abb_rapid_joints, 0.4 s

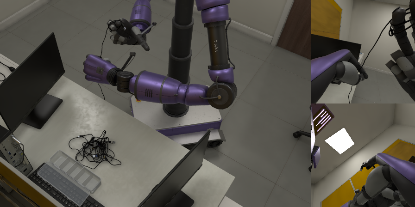R joints 13 15 -79 88 29 58 47, 343 214 1195, -9 94 34, 73 -17 66, 168, tips 26 -18 216, 42 183 218, 10 184 219, -17 70 115, -37 68 105. L joints -9 42 -23 111 99 -27 -18, 525 167 1017, -4 -81 -58, -93 25 -28, 0, tips 13 -86 213, 33 -80 217, 12 -79 110, -18 -75 98, -39 -73 89. Torso joints 765. Camera 471 1529 2286, -12 -62 -78, -98 17 2
T_ROB_R: MoveAbsJ [13.5,15.4,-79.2,88.0,28.8,58.0,47.2], vmax, fine, tool0;
T_ROB_R: g_MoveTo 168.0;
T_ROB_R: Set_thumb [26.0,-18.4,216.2];
T_ROB_R: Set_index [42.3,182.7,218.4];
T_ROB_R: Set_middle [10.4,183.8,219.0];
T_ROB_R: Set_ring [-17.3,70.5,115.3];
T_ROB_R: Set_little [-37.1,68.4,104.5];
T_ROB_L: MoveAbsJ [-9.1,42.0,-23.3,110.9,98.5,-26.7,-18.4], vmax, fine, tool0;
T_ROB_L: g_MoveTo 0.0;
T_ROB_L: Set_thumb [13.2,-86.1,212.6];
T_ROB_L: Set_index [33.0,-79.8,216.6];
T_ROB_L: Set_middle [11.6,-79.0,109.6];
T_ROB_L: Set_ring [-17.8,-75.2,98.0];
T_ROB_L: Set_little [-38.7,-73.2,89.0];
Set_torso [765.1];

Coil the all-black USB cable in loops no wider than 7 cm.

T_ROB_R: MoveAbsJ [13.6,15.4,-79.0,88.2,29.1,57.6,47.4], vmax, fine, tool0;
T_ROB_R: Set_thumb [26.0,-18.3,216.3];
T_ROB_R: Set_index [42.7,182.6,218.0];
T_ROB_R: Set_middle [9.2,185.7,219.1];
T_ROB_R: Set_ring [-17.7,69.8,115.3];
T_ROB_R: Set_little [-37.3,68.5,104.0];
T_ROB_L: MoveAbsJ [-9.0,42.2,-23.6,111.0,97.9,-26.3,-17.5], vmax, fine, tool0;
T_ROB_L: Set_thumb [28.2,-101.6,206.9];
T_ROB_L: Set_index [33.8,-63.4,209.1];
T_ROB_L: Set_middle [11.4,-78.1,110.0];
T_ROB_L: Set_ring [-17.4,-75.2,97.5];
T_ROB_L: Set_little [-37.7,-73.7,89.1];
